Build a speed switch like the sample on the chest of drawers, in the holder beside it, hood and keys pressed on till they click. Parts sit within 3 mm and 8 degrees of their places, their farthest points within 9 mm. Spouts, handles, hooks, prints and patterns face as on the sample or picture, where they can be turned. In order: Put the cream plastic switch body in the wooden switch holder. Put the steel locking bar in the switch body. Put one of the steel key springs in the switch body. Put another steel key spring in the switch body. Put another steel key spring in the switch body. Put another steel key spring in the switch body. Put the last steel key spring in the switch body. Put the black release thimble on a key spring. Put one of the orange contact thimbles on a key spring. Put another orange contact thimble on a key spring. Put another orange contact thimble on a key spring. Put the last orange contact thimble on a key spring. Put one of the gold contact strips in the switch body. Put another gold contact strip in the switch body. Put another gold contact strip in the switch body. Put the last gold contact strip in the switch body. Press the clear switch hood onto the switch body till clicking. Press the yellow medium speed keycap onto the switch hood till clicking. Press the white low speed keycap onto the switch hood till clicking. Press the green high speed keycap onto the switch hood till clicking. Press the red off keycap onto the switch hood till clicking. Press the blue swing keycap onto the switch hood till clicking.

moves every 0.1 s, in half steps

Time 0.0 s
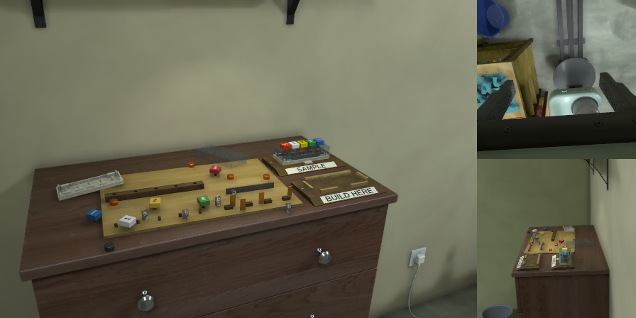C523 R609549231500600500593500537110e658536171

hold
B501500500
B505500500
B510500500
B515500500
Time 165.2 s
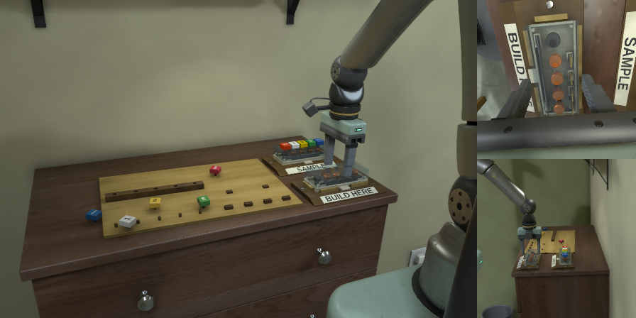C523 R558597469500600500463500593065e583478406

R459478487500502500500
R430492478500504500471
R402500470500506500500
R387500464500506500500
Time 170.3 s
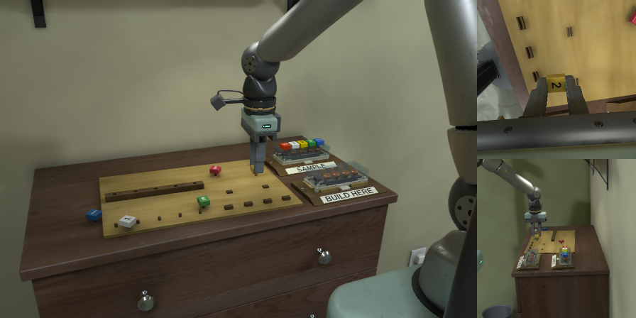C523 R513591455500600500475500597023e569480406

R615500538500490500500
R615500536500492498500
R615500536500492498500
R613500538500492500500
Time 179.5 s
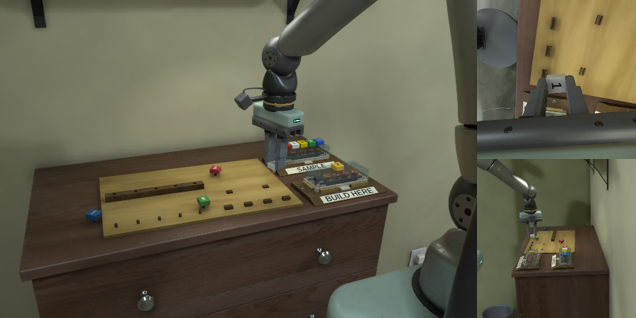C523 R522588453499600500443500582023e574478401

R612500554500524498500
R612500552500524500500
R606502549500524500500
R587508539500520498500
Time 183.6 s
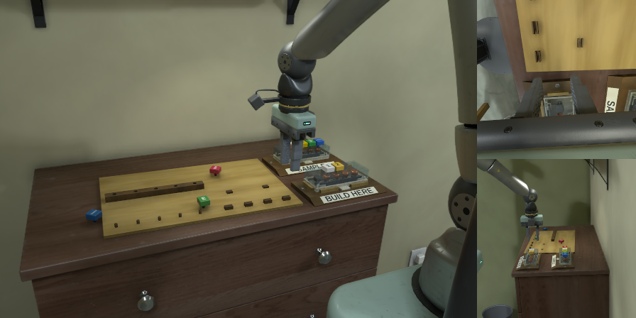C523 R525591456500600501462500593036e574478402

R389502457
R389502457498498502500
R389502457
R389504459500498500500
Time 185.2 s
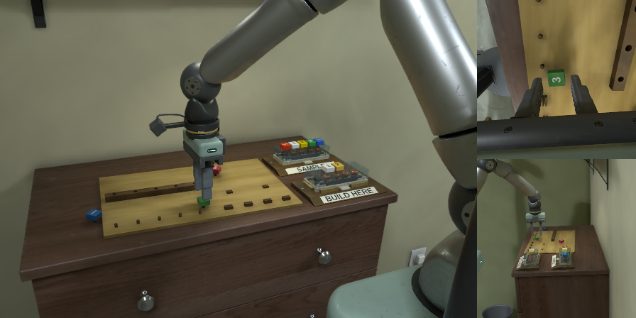C523 R481600439500600500460500592036e550489411

R500522502
R502514502
R502508500
hold
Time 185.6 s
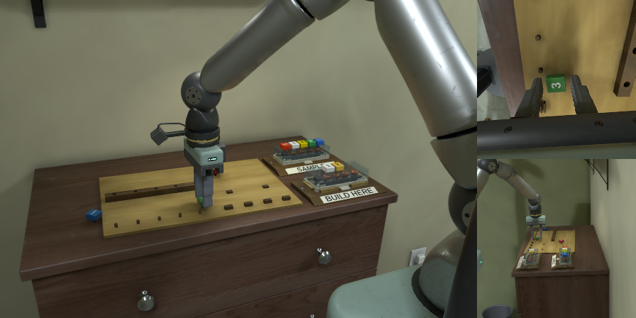C523 R481603439500600500460500592036e549490413

hold
R500500500500500500464
hold
hold
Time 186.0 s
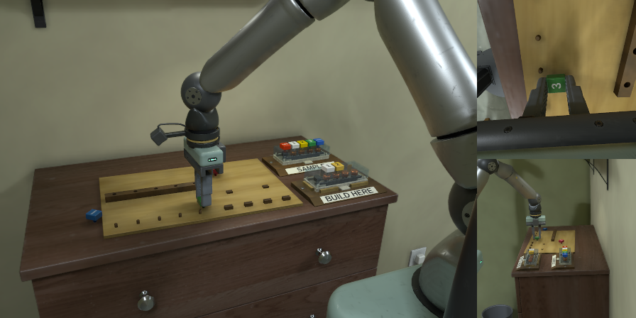C523 R481603439500600500460500592023e549490413

hold
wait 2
R500490500
R500478500
R508458503500508500500
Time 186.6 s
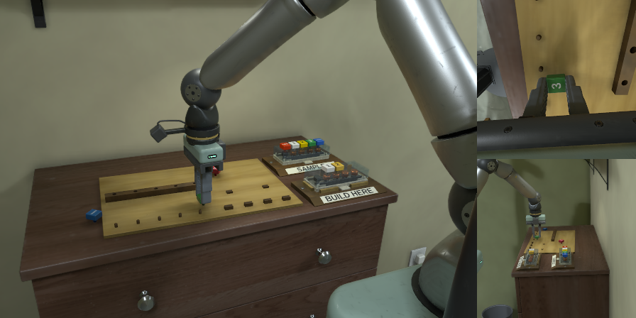C523 R481601439500600500460500592023e550490412

R519442508500520500500
R539440515500542500500
R558452523500564500500
R572474528500580500500
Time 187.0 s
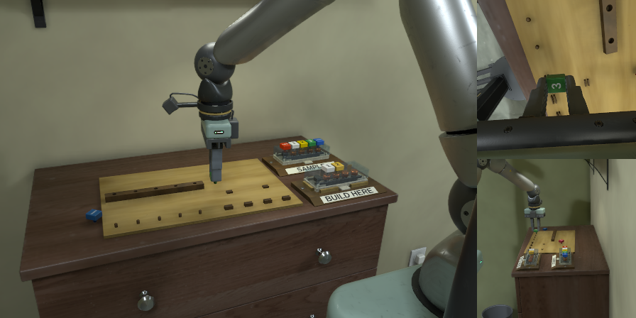C523 R489589442500600500490500599023e558483406

R580490531500586500500
R580500531498586500500
R580500531498588500500
R580500533500588498500
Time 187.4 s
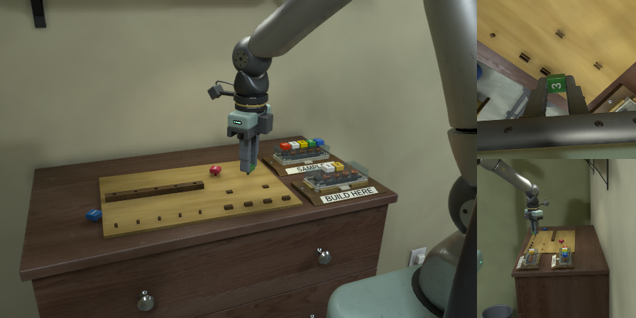C523 R507588449499600500554501584023e565479401

R580500531500586498500
R580500531500586500500
R580500531500588500500
R580500531500588498500
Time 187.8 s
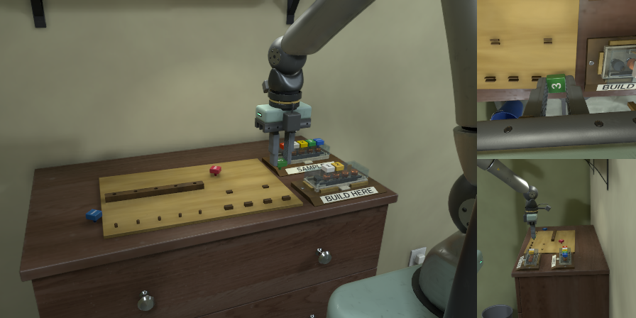C523 R525588456500600500595500532023e571477398

R580500533500588498500
R580500531500588500500
R580500531500586500500
R580500531500586500500
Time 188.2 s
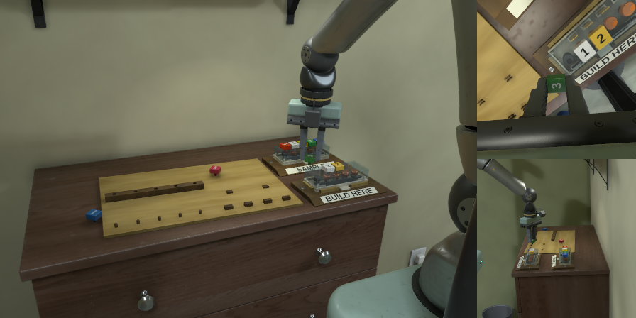C523 R543588463500600500594500465023e575477397

R580500531500588500500
R578500531500586498500
R572500528500578498500
R554500523500560500500
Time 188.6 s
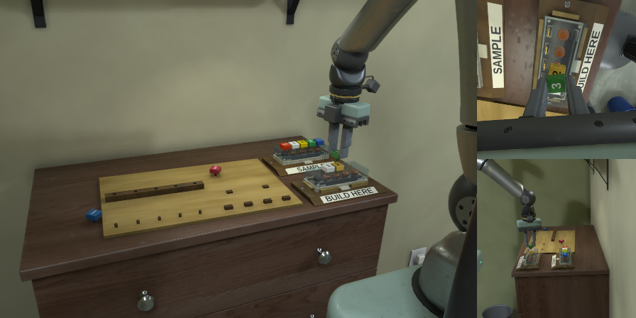C523 R560588470500600500554500416023e577477398

R535502515500540500500
R517508507500518498500
R506516502
R500516498500500500500
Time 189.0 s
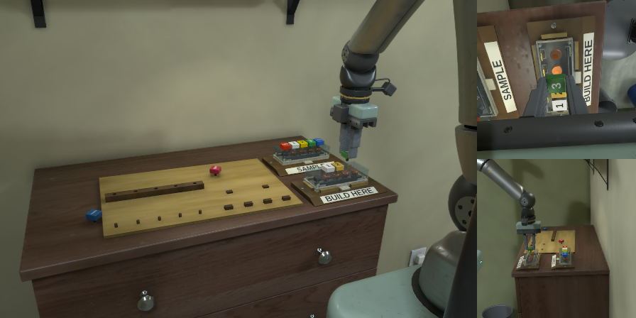C523 R565590472500600500537500407023e577477401

R498512500
R500506500
hold
R500500500
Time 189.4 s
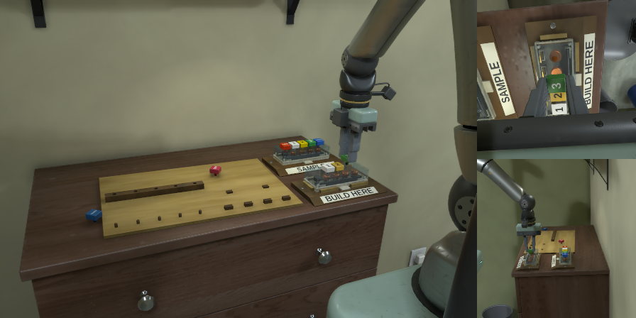C523 R565591472500600500537500407023e577477401

hold
hold
R498504500
R498508500500498500500
R500512498
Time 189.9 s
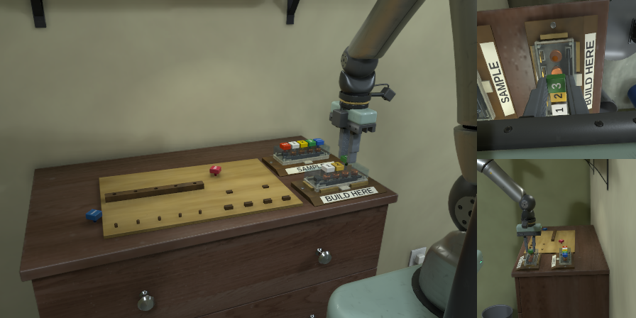C523 R564592472500600500538500407023e576478402

R502514498
R500516500
R500516500
R500516500
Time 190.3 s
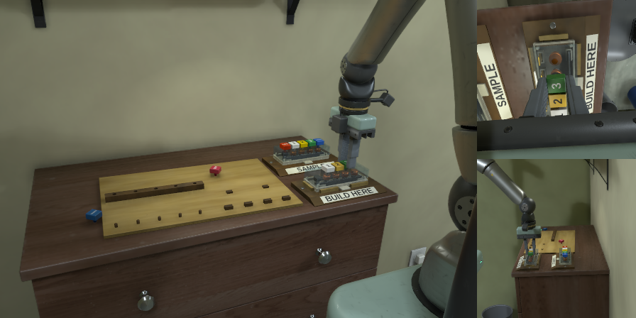C523 R564596472500600500538500407023e575478404

R500514500
R500520500
R500522500
R500524500
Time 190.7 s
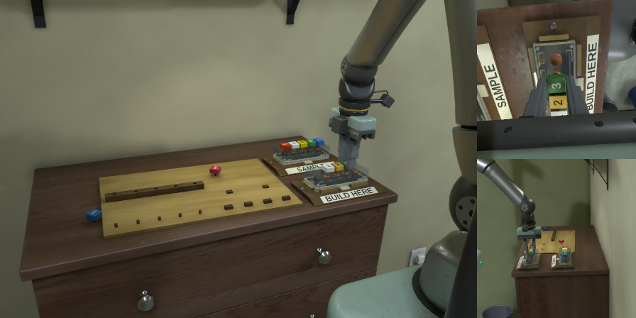C523 R565596472500600500538500407023e575478404

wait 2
R500512500
R500502500500498500510
R500500500500498500507
hold
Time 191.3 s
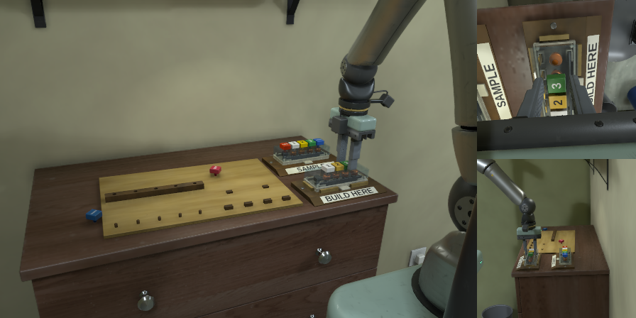C523 R564596472500600500539500408031e575479404

hold
hold
hold
R500492500
R498482500
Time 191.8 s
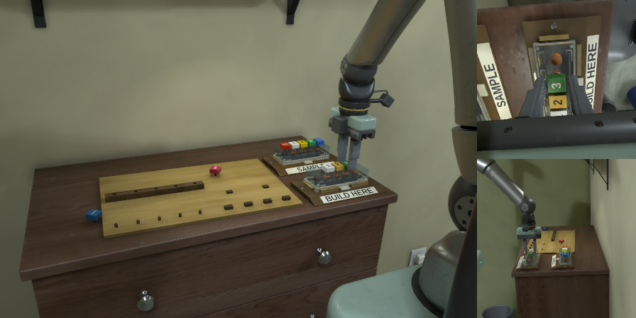C523 R565595472500600500539500408030e576478404

R492476499500498500500
R480476502500494500500
R449486506500484500500
R419496507500474500506
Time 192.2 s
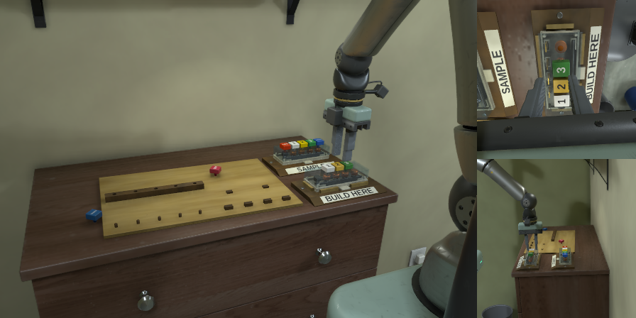C523 R559591472500600500544500410030e575478402

R397500511500466500500
R385500512500460500500
R379502512500460500500
R379502512500460500500
